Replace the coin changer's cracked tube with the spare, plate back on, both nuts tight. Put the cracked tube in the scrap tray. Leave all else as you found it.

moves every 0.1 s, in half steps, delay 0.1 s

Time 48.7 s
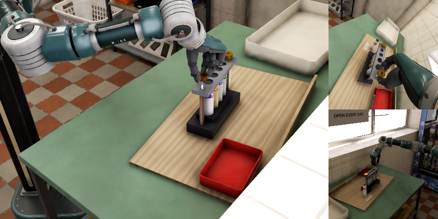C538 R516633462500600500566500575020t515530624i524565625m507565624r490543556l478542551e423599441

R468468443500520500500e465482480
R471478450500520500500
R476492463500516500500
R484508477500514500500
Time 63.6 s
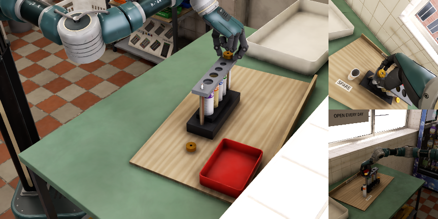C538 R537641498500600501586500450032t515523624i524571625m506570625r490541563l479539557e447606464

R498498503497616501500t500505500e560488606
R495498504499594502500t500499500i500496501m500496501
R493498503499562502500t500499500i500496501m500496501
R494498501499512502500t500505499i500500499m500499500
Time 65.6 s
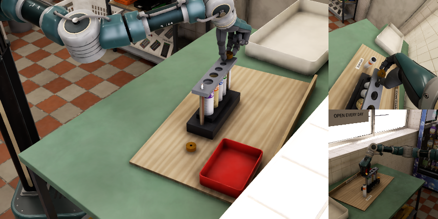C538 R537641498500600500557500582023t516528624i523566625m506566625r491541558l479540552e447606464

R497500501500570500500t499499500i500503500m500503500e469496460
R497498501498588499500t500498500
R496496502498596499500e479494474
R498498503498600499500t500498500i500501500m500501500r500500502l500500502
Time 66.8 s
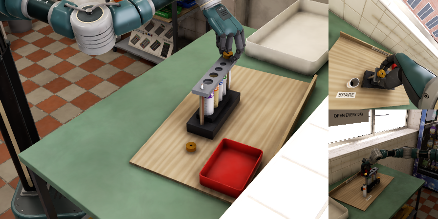C538 R538641498501600501559500420027t515526625i523568626m506568626r490540565l478539559e453605473

R494498501499562502500t500506499i500498500m500499499r500500499l501500499
R494500501499512502500t501511496i499496498m500495497r500500497l501500497
R494500501499466502500t501511497
R496500499502422501500t501507498i500497499m500497499r500500497l501500497e466502425
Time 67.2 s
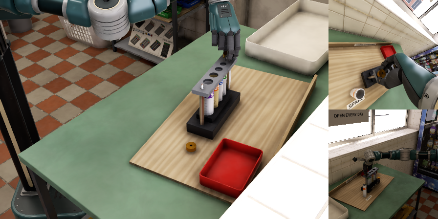C538 R538642498500600500523500403021t515529624i523565625m506566625r490540564l479539558e457604482

R498498499502394501500t500509498i500496500m500497499r500500497
R498498499502380501500t499511497i500496499m500496499l501500498
R497500501502378501500t499513497i499495499r500500497l500500498e440502413
R499500502502380501500t499515495m500495498l500500498
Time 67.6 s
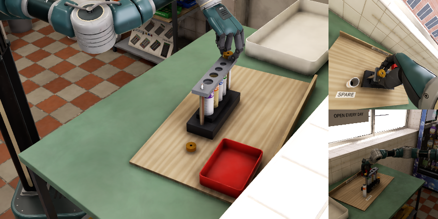C538 R537641498500600500574500433021t516529624i523565625m506565624r490540561l479539555e450605468

R499498502503384499500r500501497l500500498
R499500502503390499500t499516495i499492498m500493498l500501498e466500464
R500498500503396499500t499515496
R499498502503400499500r500501499l500501499
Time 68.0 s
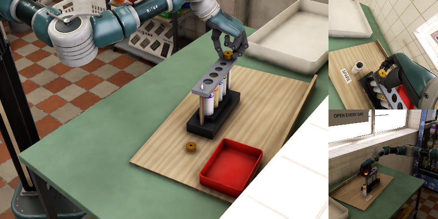C538 R537641498499600500600501506020t516530624i523565625m506565624r490541558l479540553e441605457

R499498502503402499500
R499498502503404499500
R498498503503418499500t499516495m500494498r499501499l500501499
R498498503503436499500
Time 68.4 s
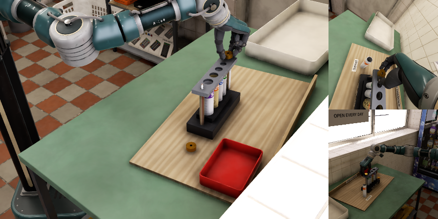C538 R537641498500600499575501566020t516529624i523565625m506564625r490541557l478541552e443605460

R498498503503462499500
hold
R498498503500496500500
hold
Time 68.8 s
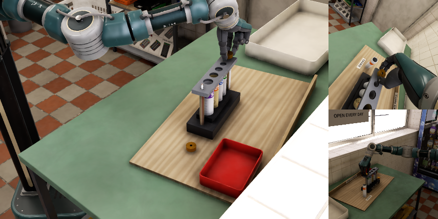C538 R537641498500600501552500586020t516529624i523564625m506564625r490542556l478542551e448605465

hold
R498498503500502500500t499508498i500497499m500497499
R498498503500508500500t500501500i500500501m500499500
R498498503498524499500t500499500i500501500m500501500e488498482
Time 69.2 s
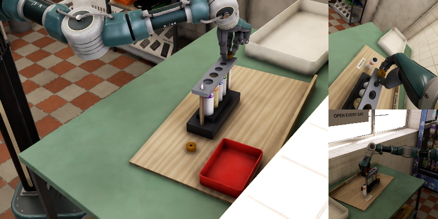C538 R537641498500600500552500585021t516529624i524565625m506565625r490542556l478542551e448605465

R498500503498544499500t500499500i500502500m500502500
R497498501498568499500t500499500i500503500m500503500
R497500501500584500500t500499500i500503500m500503500
R498498503500594500500t501497500m500503500
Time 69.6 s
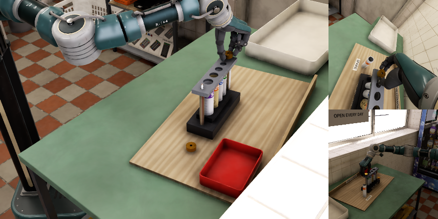C538 R537641498500600500578500562026t515526625i524567625m506567625r490542556l478542551e443605460

R498498503498598499500t500497500i500502500r500499502l500499501
R499498504498600499500m500502500r500499504l501498503
R499498502498604499500r500499507l501498506
R499498502498612499500i500501500l500500504
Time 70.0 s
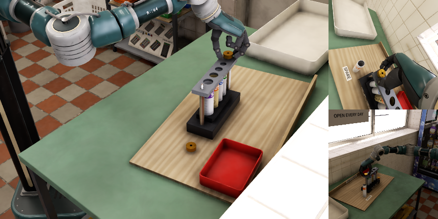C538 R537641498499600500600501500031t516523624i524570625m506570625r490541559l478540553e441604457

R498496503498618499500r500500504l500500502
R498498503498620499500t499503500i500498500m500499500r500500504l501499503
R498498503498622499500t500505500i500495500m500496500l501499503e563494594
R498498503497620501500t500505500i500495500
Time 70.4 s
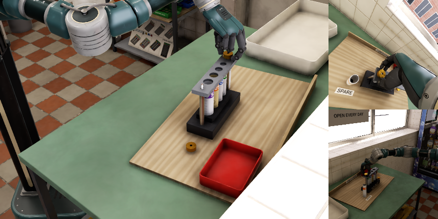C538 R538641498500600501570500429029t515525624i524569625m506570625r490540565l478539558e449604467

R496496502497598501500t500505500i500495500m500496500
R496498502499570502500t500502499i500499500m500501500
R496500499499520502500t501506498i500498499m500498499r500500499l500500499
R494500501499474502500t502512496i499495498m500495498r500500497l501500498
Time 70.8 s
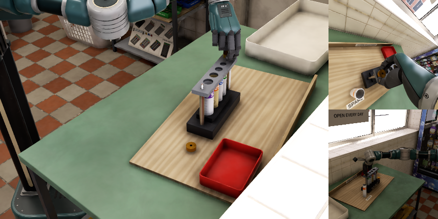C538 R538641498500600500517500401023t515527624i524565626m506567625r490541566l479539559e459603484

R496500499500428500500t502516495i499492497m500492497l501500497e468500429
R496498499502398501500t500515496m500494498r500500497
R497498498502382501500i499493498m500494498r500500497l501501497
R498498499502378501500t499515496r500500497
